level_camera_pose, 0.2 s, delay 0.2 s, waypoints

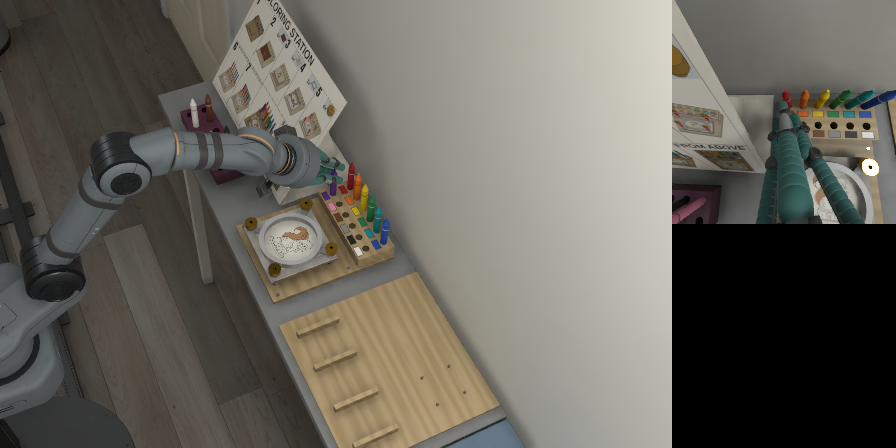R 51 1335 1111, 53 72 45, 83 -34 -44, 17. Base. Camera 2295, 3 81 59, 100 -4 0
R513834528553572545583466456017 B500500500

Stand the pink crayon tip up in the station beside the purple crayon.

R512834528553572545583466456021 B500499500
